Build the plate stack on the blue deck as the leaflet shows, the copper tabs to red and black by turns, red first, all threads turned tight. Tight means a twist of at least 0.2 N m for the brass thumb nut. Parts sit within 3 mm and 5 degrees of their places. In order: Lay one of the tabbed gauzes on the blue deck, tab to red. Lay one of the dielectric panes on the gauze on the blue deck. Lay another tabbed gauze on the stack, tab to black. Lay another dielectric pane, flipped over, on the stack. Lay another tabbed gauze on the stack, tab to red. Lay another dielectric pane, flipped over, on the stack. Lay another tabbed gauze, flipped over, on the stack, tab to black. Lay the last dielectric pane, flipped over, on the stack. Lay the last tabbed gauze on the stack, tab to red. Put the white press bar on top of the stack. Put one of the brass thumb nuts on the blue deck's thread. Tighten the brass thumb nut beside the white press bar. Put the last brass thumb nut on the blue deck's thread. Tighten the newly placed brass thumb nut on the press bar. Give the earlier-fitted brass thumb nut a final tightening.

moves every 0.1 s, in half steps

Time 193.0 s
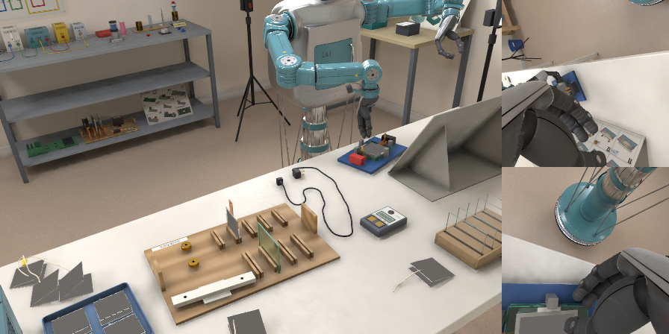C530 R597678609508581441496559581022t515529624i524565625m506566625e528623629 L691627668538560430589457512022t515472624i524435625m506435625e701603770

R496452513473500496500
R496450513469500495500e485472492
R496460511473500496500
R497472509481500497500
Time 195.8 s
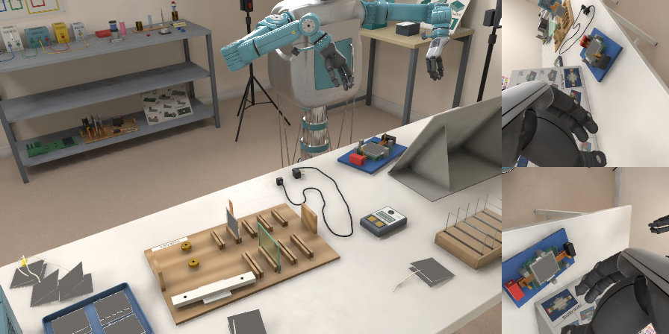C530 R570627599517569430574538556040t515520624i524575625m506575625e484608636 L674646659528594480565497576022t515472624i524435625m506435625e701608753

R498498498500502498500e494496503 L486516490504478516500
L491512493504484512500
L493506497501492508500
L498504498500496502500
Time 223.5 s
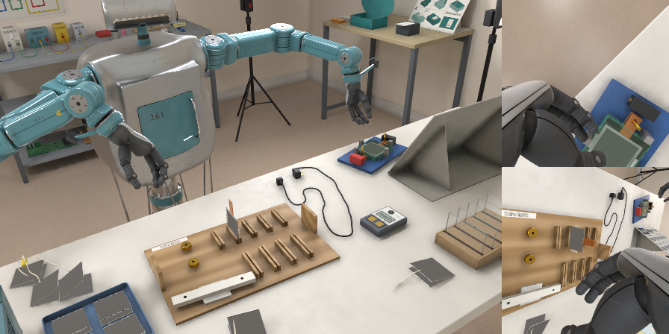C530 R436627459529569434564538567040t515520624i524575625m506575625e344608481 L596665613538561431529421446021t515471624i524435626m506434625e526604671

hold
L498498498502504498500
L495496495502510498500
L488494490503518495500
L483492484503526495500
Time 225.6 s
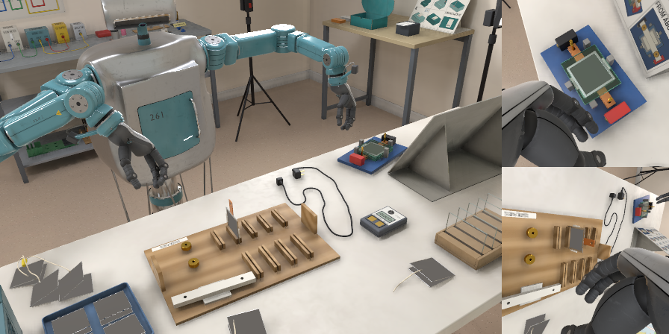C530 R436627459529569434564538567040t515520624i524575625m506575625e344608481 L571659590472572436441435452021t515471624i524435626m506434625e527605669

L471498472503536491500
L471498470503538491500
L471496470503538491500
L473496470503538491500
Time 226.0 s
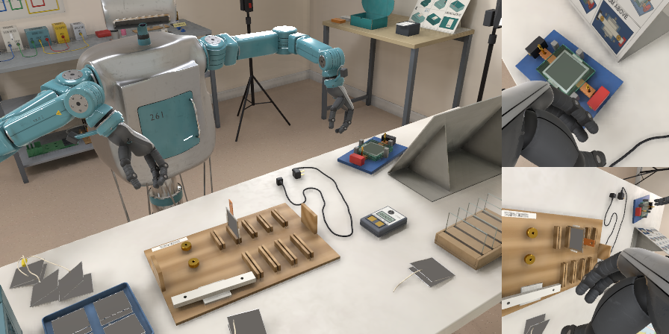C530 R436627459529569434564538567040t515520624i524575625m506575625e344608481 L563659584460576449424441472021t515471624i524435626m506434625e528605666

L471498470503538491500
L471498470500538490500e510498484
L471498468500538490500e508494487
L469498468500538490500
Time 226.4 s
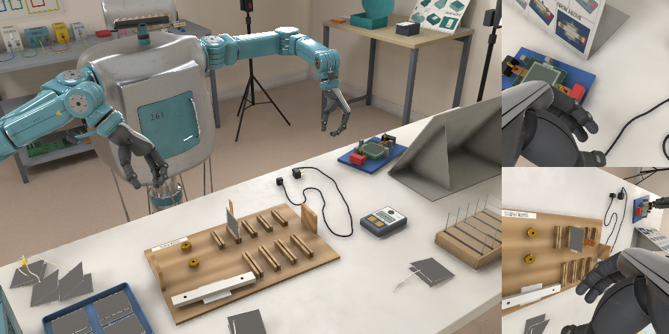C530 R436627459529569434564538567040t515520624i524575625m506575625e344608481 L557658578453580463415447495021t515471624i524435626m506434625e530605663

L469498470501536492500
L469498470501536492500
L469498468500538490500
L469500468498538490500
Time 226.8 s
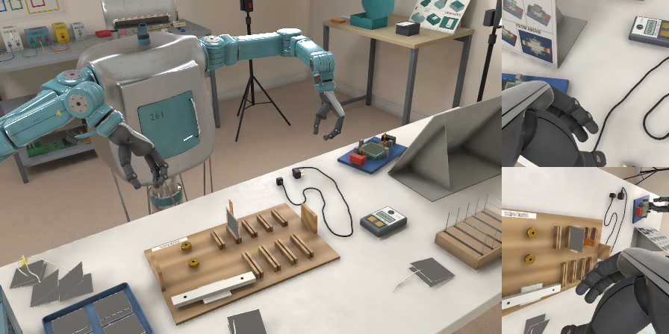C530 R436627459529569434564538567040t515520624i524575625m506575625e344608481 L550658572450584477413453518021t515471624i524435626m506434625e532606658

L469500470498536490500
L467498471498536488500
L467498469498538488500
L467500469498538490500
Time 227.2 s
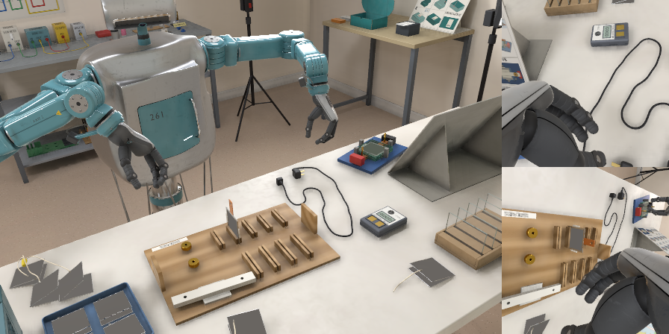C530 R436627459529569434564538567040t515520624i524575625m506575625e344608481 L544658567452587488417460539021t515471624i524435626m506434625e534607654

L469500468498536490500
L467498469496536488500
L465498469496536486500
L465500469496536486500
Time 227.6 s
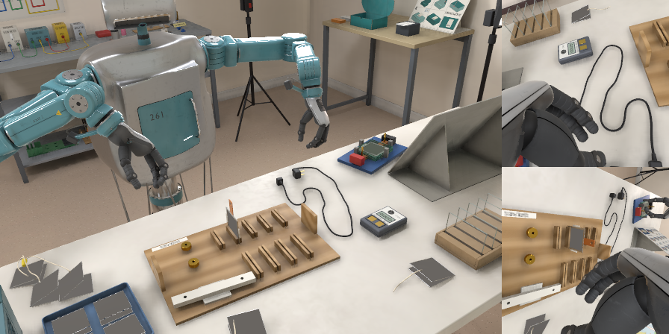C530 R436627459529569434564538567040t515520624i524575625m506575625e344608481 L536658560459591500430469564021t515471624i524435626m506434625e535608649

L467500471496536488500
L467500471496536488500
L465500469494536487500
L465502469494536487500
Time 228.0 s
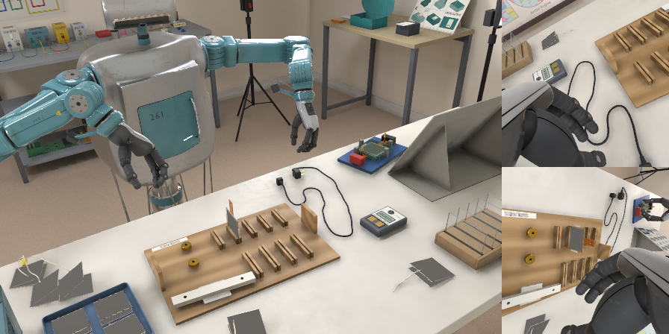C530 R436627459529569434564538567040t515520624i524575625m506575625e344608481 L529658553469595507447477582021t515471624i524435626m506434625e536610643

L463502471494536487500e504500473
L463500471494536487500e504500475
L465500471494536485500e504502475
L463502469494536485500e504506471
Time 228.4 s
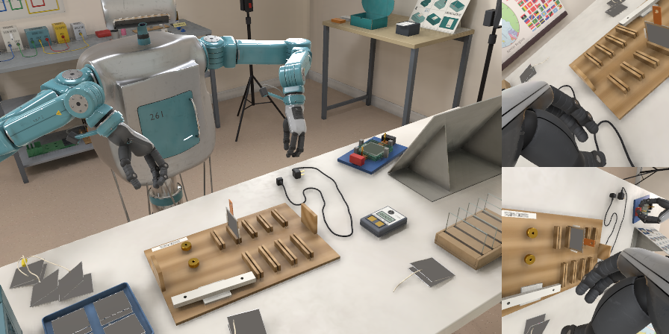C530 R436627459529569434564538567040t515520624i524575625m506575625e344608481 L522658548480597509467484593021t515471624i524435626m506434625e537610637

L463500469492534485500e504502471
L463500471492534485500
L463502471490534485500
L463502471489534483500
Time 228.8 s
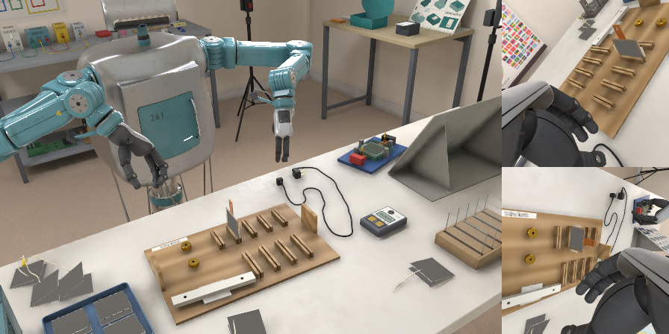C530 R436627459529569434564538567040t515520624i524575625m506575625e344608480 L515659541493600507491493599021t515471624i524435626m506434625e538611631

L463502471489534483500
L463502471489532483500
L463504471489532483500
L461504472487532482500
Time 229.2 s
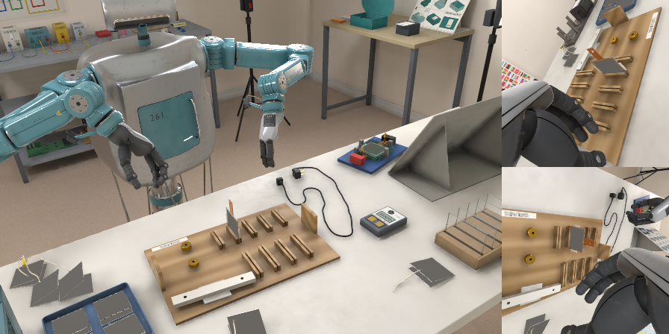C530 R436627459529569434564538567040t515520624i524575625m506575625e344608480 L506659534508600498518501598021t515471624i524435626m506434625e538613625

L461504472487532482500
L463504471487532482500
L463504471487530482500
L464504473485528482500
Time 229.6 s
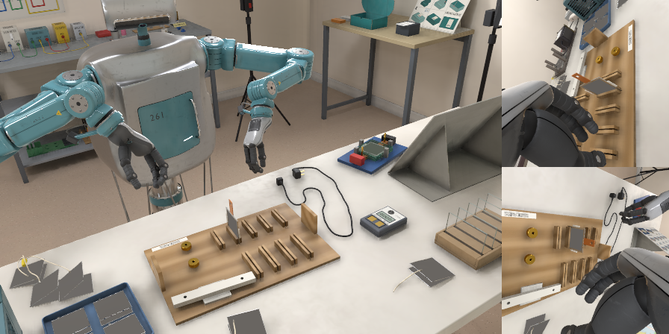C530 R436627459529569434564538567040t515520624i524575625m506575625e344608480 L499660528520597485541506591021t515471624i524435626m506434625e537615619

L477504483490518489500
hold
hold
hold
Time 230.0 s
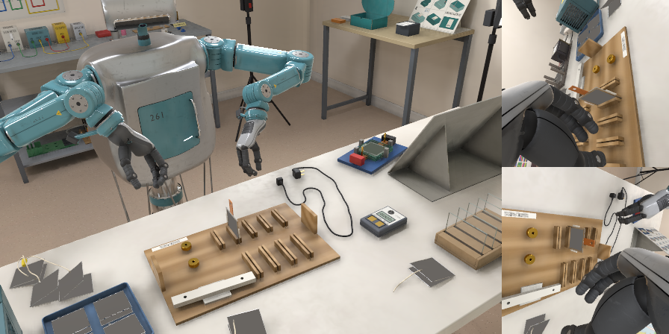C530 R436627459529569434564538567040t515520624i524575625m506575625e344608480 L496660525523595479549508587021t515471624i524435626m506434625e536616617

L484502488493512491500
L468506477487524484500
L461508472485528480500
L461506470483528478500e491506471
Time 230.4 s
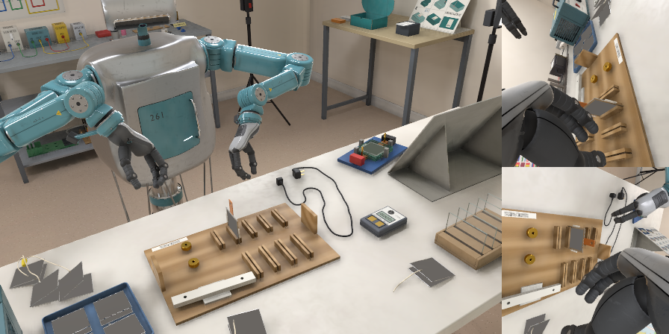C530 R436627459529569434564538567040t515520624i524575625m506575625e344608480 L491661521528591468561509579021t515471624i524435626m506434625e535617613

L461508472481528479500
L461508472480526477500
L461512472480526477500
L463512469481526479500
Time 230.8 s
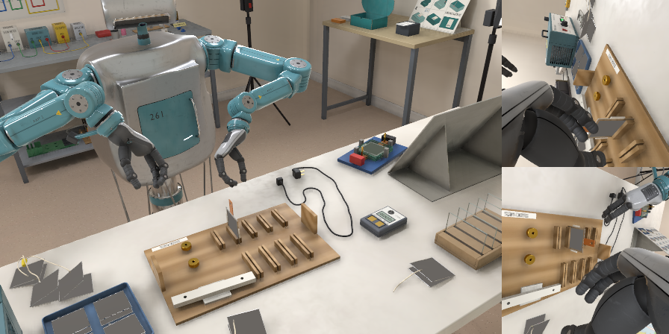C530 R436627459529569434564538567040t515520624i524575625m506575625e344608481 L482663514534579449577508564021t515471624i524435626m506434625e533620606

L463514471480524477500
L463516471478522477500
L466516475479520479500
L470516478483516482500
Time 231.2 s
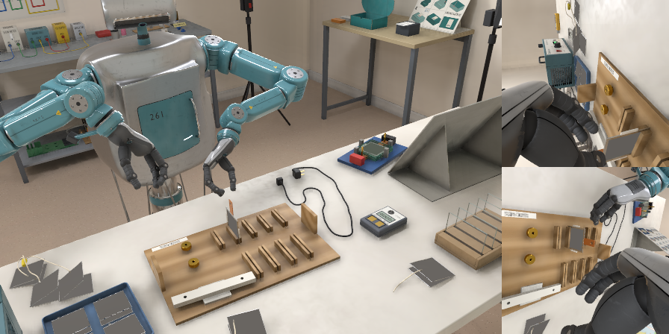C530 R436627459529569434564538567040t515520624i524575625m506575625e344608481 L475665507536564432587503549021t515471624i524435626m506434625e529626601

L479510485488512488500
L488506490493508493500
L495504495495502497500
hold
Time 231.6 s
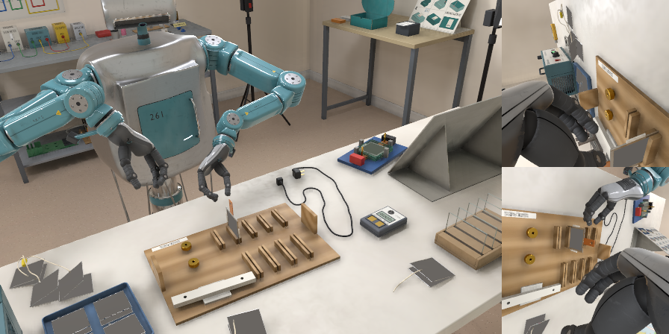C530 R436627459529569434564538567040t515520624i524575625m506575625e344608481 L472667504536557426590500544021t515471624i524435626m506434625e527629600

L500498500500500500500
hold
hold
L502506498
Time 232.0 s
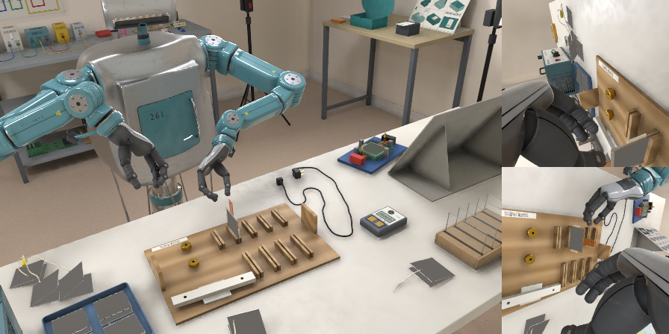C530 R436627459529569434564538567040t515520624i524575625m506575625e344608481 L471667504536557426590500544021t515471624i524435626m506434625e527629600

L505512491
L508518485
L509524480
L509526480
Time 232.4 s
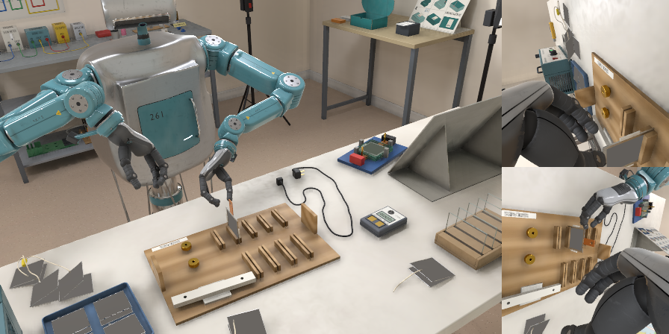C530 R436627459529569434564538567040t515520624i524575625m506575625e344608481 L473670502536557426590500544021t515471624i524435626m506434625e526631599

L509524482
L510522484
L508518487
L504512489
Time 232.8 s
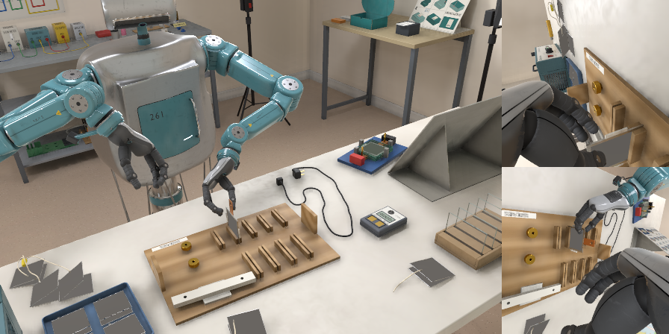C530 R436627459529569434564538567040t515520624i524575625m506575625e344608481 L475675498536557427590500544021t515471624i524435626m506434625e524632597

L503508493
hold
hold
L500500500
Lt500495500i500506499m500504500
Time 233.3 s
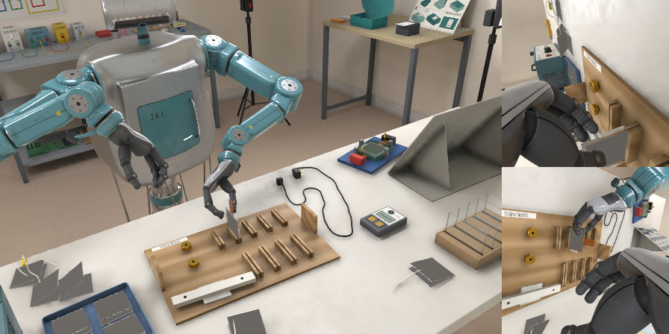C530 R436627459529569434564538567040t515520624i524575625m506575625e344608481 L475676497536557426590500544021t515471624i524435626m506434625e524633597

hold
Li499506500m500505500
Lt500496500i499504500m500505500
Li500504500m500505500
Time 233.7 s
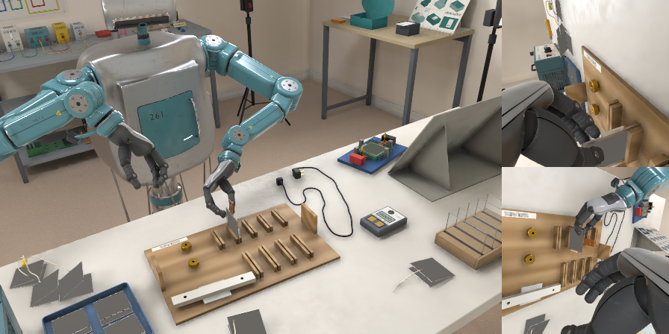C530 R436627459529569434564538567040t515520624i524575625m506575625e344608481 L475676497536557426590500544010t515466624i524442625m506440625e524633597

Lt500497500i500505500m500505500
Lt500496500i500504500m500505500
Li500505500m500505500
Lt500496500m500505500
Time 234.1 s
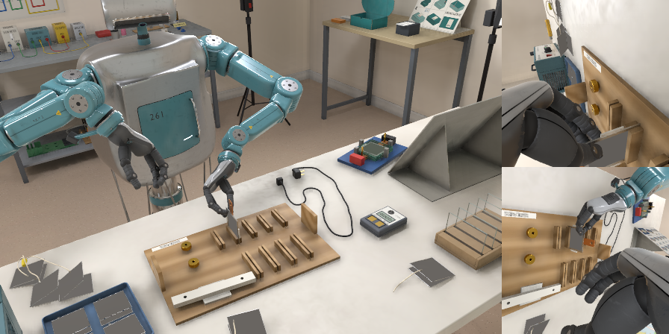C530 R436627459529569434564538567040t515520624i524575625m506575625e344608481 L475676497536557426590500544000t515462624i524447626m506447625e524633597

Lt500499500i500501500m500502500
Lt501496499i499502499m500501499
Lt501492497i499503498m500502498
Lt501490496i499505498m500503497
hold
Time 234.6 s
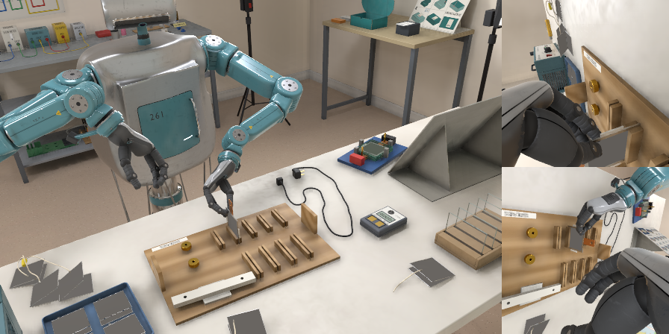C530 R436627459529569434564538567040t515520624i524575625m506575625e344608481 L475676497536557426590500544000t515460624i524448625m506447625e524633597

Lt501491497i498506498m500504498
hold
hold
L500498500i499505498
L500494500
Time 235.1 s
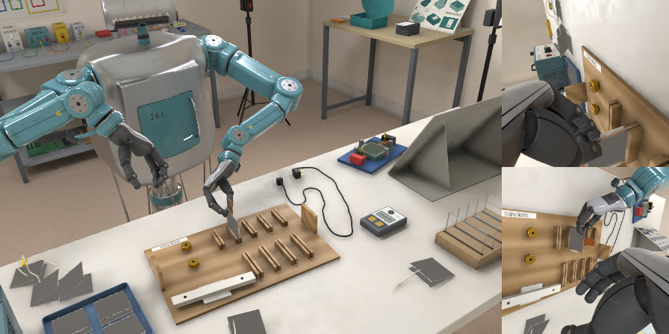C530 R436627459529569434564538567040t515520624i524575625m506575625e344608481 L475676497536557426590500544000t515461624i524448625m507448624e524633597

L500486500
L500476500
L502468502500500498500
L509462507501498496500
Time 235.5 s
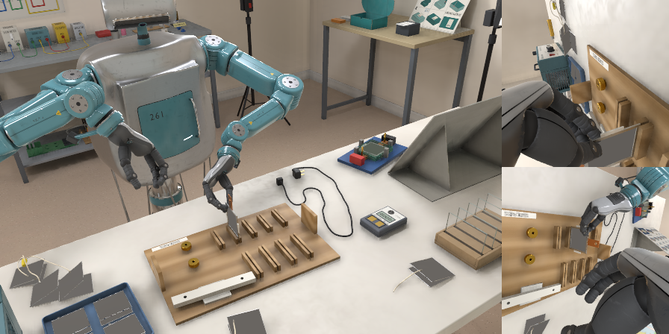C530 R436627459529569434564538567040t515520624i524575625m506575625e344608481 L475671497536557426590500544000t515461624i524448625m507448625e525630596

L521458519503496491500
L535460533506494485500e525448516
L552466549509492476500e528442526
L564470559510490472500
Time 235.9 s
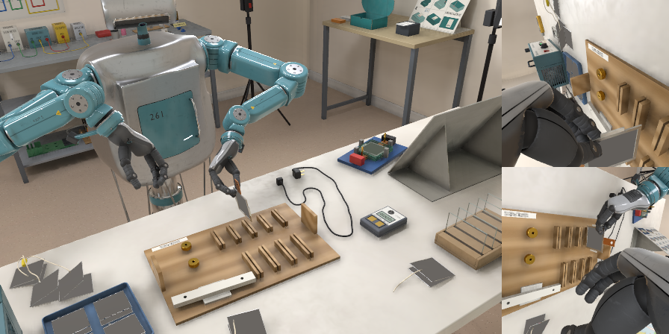C530 R436627459529569434564538567040t515520624i524575625m506575625e344608481 L483663504546555430587488547000t515461624i524448625m507447625e530620600

L571476564512488470500
L573480568516488469500
L575482569518490471500
L575484569518490471500
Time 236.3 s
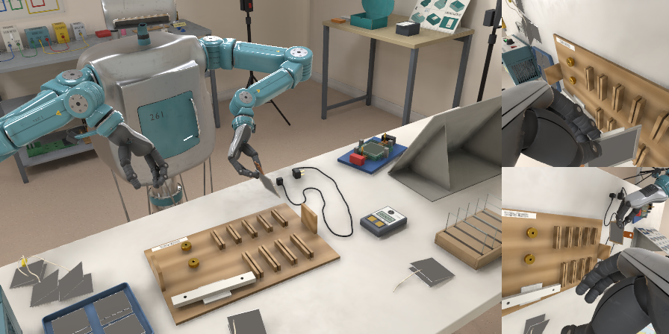C530 R436627459529569434564538567040t515520624i524575625m506575625e344608481 L499658519562550439578465551000t515461624i524448625m507447625e536610611

L577486569518490473500
L577488569520492475500e508458555
L577490567521494477500e505460556
L577492567521494477500
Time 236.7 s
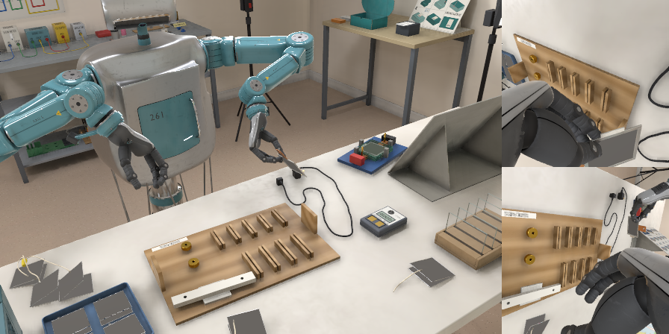C530 R436627459529569434564538567040t515520624i524575625m506575625e344608481 L516655533574544449567444549000t515461624i524448625m507447625e538602623

L579494569523494478500
L578494571523494480500
L577494569524494482500
L577496569526496484500
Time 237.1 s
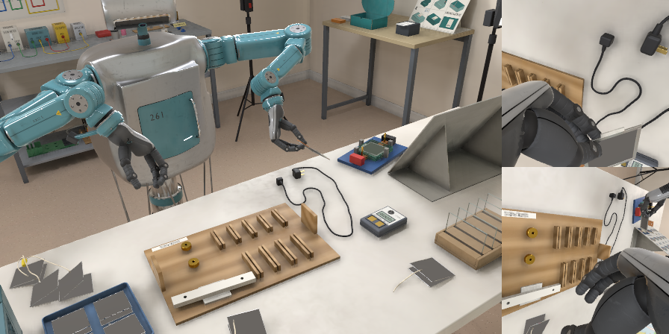C530 R436627459529569434564538567040t515520624i524575625m506575625e344608481 L534653549582539459555427541000t515461624i524448625m507447625e537598638

L579498569526496486500
L579498569524496488500
L580500571525496490500e486498555
L577504569525498492500e487498549
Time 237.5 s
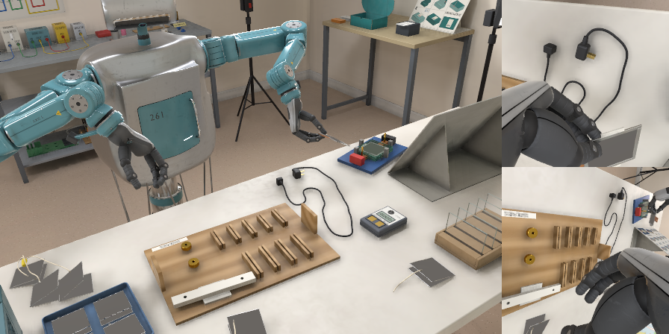C530 R436627459529569434564538567040t515520624i524575625m506575625e344608481 L551653564586539468547416527000t515461624i524448625m507447625e535598650

L577506569525500492500
L579508569525500494500
L579512569524500496500
L577518569524500498500
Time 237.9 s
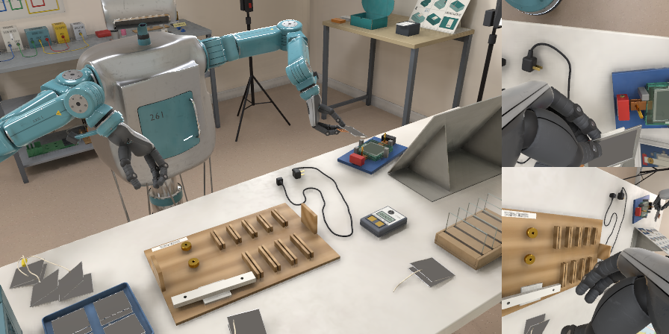C530 R436627459529569434564538567040t515520624i524575625m506575625e344608481 L568655579588540475544411511000t515461624i524448625m507447625e532600659

L575524567522502501500
L573530564522502501500
L563538557520502501500
L551538545517502504500
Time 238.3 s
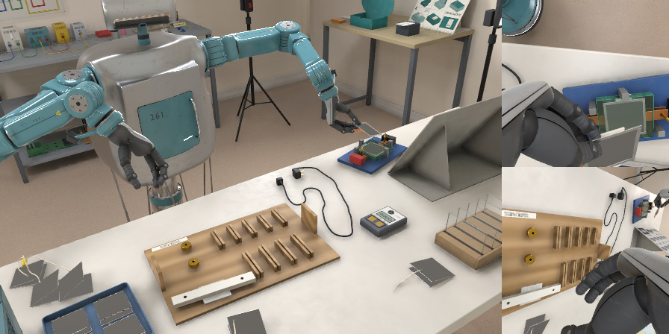C530 R436627459529569434564538567040t515520624i524575625m506575625e344608481 L582661591587544480544410498000t515461624i524448625m507447625e530602662

L535530531510502502500
L521520517506502501500
L507510509
L502502502502500500500
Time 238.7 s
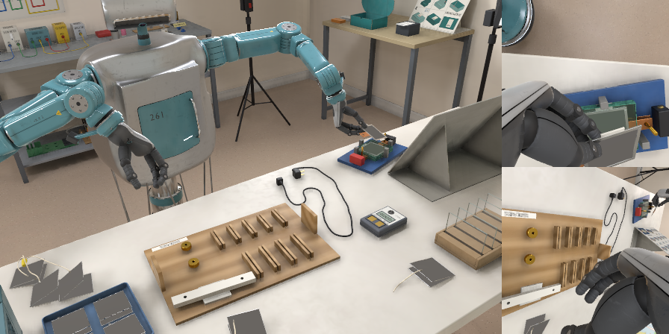C530 R436627459529569434564538567040t515520624i524575625m506575625e344608481 L589667597586547481546412490000t515461624i524448625m507447625e531602662

L500500500
hold
L500502500500498500500
L500504500498498500500
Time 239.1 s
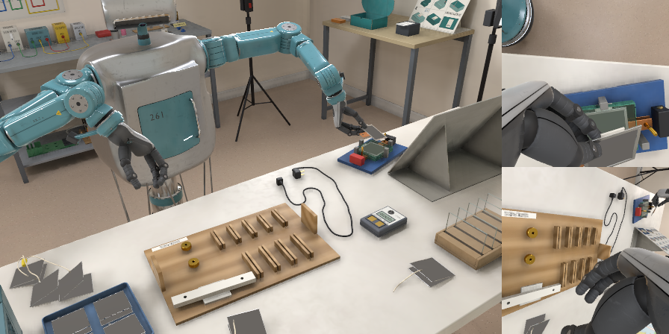C530 R436627459529569434564538567040t515520624i524575625m506575625e344608481 L589667597586547482546412490000t515461624i524448625m507447625e531602661

L498510500496498501500
L498518500494496501500
L500524500494494503500
L500526500496496503500e505496493
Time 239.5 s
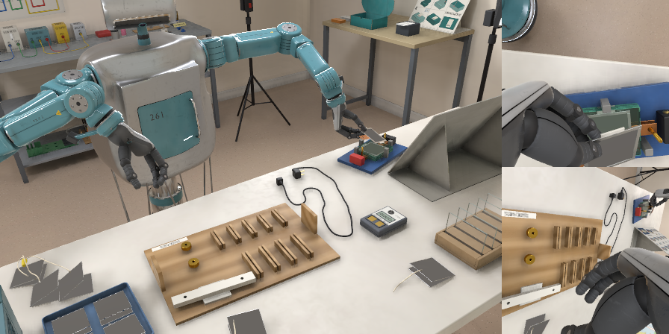C530 R436627459529569434564538567040t515520624i524575625m506575625e344608481 L589670597586547483547412495000t515461624i524448625m507447625e531603661

L500524500
L500522498
L500524500500500502500
L500524500501500504500
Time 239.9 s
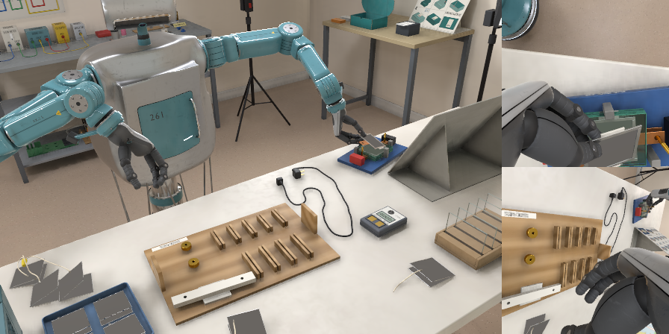C530 R436627459529569434564538567040t515520624i524575625m506575625e344608481 L589675597586548483547412496000t515461624i524448625m507447625e532603659

L500522500501500504500
L502518498502500510500
L502514500503500518500
L504510499503500518500
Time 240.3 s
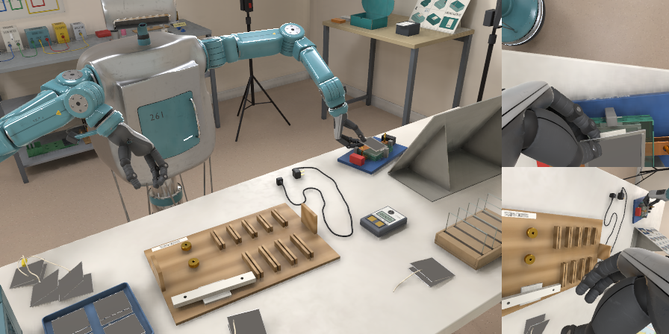C530 R436627459529569434564538567040t515520624i524575625m506575625e344608481 L589679597583553484553415495000t515461624i524448625m507447625e533603656

L504506499502500514500t501493498i499504499m499503499
L504500499502500514500t500498500i500501500m500501500
L506500499502500516500t500501500i500499500m500500499
L510498498506500523500t500501500m500499499
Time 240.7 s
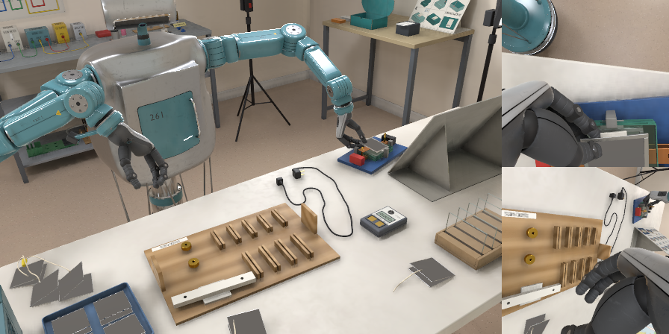C530 R436627459529569434564538567040t515520624i524575625m506575625e344608481 L590681597577562485562422493000t515461624i524447626m507446626e534602653

L512496500507500531500t500502499i500498499m500498499
L512496500507500535500t500502500i500498500m500498500
L510498500505500532500t500506500i501492500m500494500
L500498502503500520500t501507501i500491500m500493500
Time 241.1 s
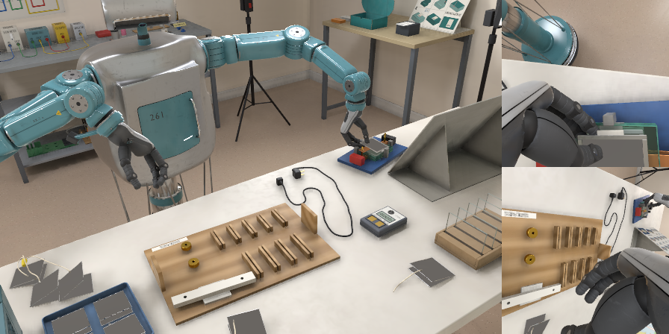C530 R436627459529569434564538567040t515520624i524575625m506575625e344608481 L591681597561579488578438490005t515464624i524445625m507443625e537603643

L491498505502500510500i499494500m500495500
L483498509t500501500i499498500
L483498509t500502500i499498500m500498500
L485490508499500496500t500502500i500497500m500497500
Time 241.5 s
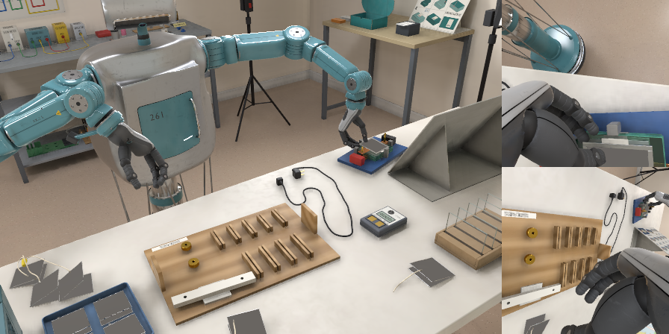C530 R436627459529569434564538567040t515520624i524575625m506575625e344608481 L589680598555583489582444489017t515469624i524438625m507437625e536602645

L485478508499500492500
L485468510498500486500
L487460508497500480500t500501500
L487452506496500472500
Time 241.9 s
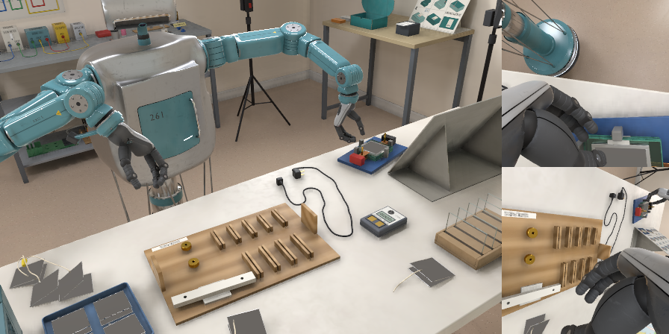C530 R436627459529569434564538567040t515520624i524575625m506575625e344608481 L586674601563577487576436490021t515471624i524435625m507435625e534601654

L486448504495498468500
L488458502494498473500
L492474501495500483500
L496488501499500492500
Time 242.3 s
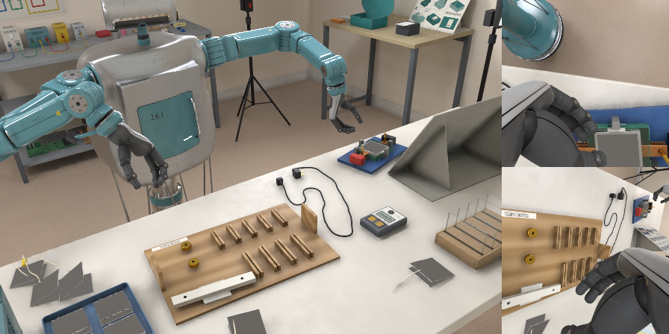C530 R436627459529569434564538567040t515520624i524575625m506575625e344608481 L584664601577563485562422493022t515472624i524435625m507434625e530601663

hold
hold
hold
R502502500502504500500 L497494494496500501500
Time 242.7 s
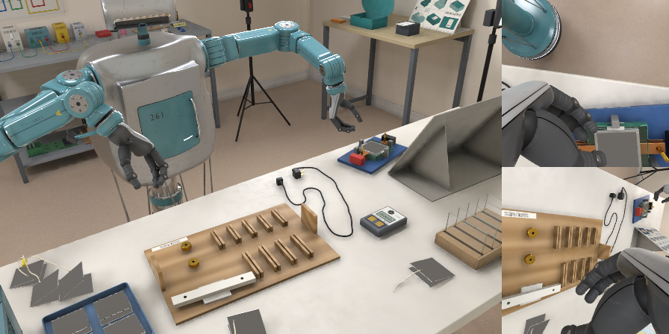C530 R436627459529569434564537567040t515520624i524575625m506575625e344608481 L584664601577562485562422494022t515472624i524435625m507434625e530601664

R506506497504508497500 L492486487492496503500
R511514494505516495500 L484472474487492508500
R517518493509522493500 L476462459483488511500
R521522491511528492500 L470452450477484512500
